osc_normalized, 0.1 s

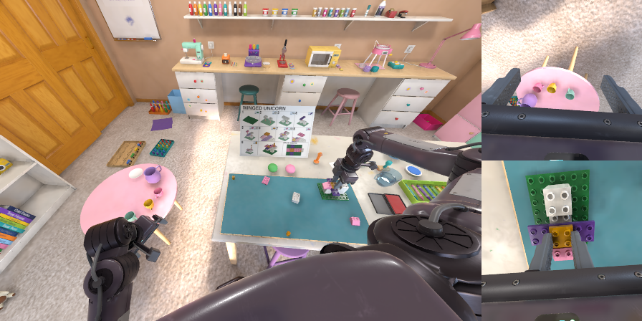R 355 -615 86, 0 0 -100, -91 41 0, 25. L 395 186 157, 27 -3 -96, -56 81 -18, 110. Base. Head -22 48. Camera 126 -33 731, 62 -25 -75, -38 -93 0

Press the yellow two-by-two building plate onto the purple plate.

[0.001, 0.002, -0.011, 0.000, 0.000, 0.000, 0.99, 0.000, 0.000, 0.000, 0.000, 0.000, 0.000, -1.00, 0.000, 0.000, 0.000, 0.000, 0.000]
